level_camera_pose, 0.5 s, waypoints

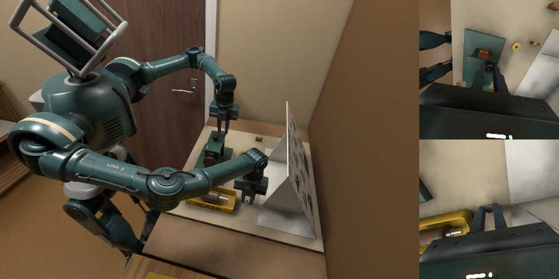R 153 687 499, 0 100 0, 96 0 -27, 19. L 65 543 739, 0 100 0, 97 0 -26, 18. Base. Camera 715, 1 63 78, 100 -2 0
R538672375500600500596500473019 L516636435500600500597500474018 B500500500

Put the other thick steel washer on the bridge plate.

R538672375500600500596500473010 L516638435500600500597500474010
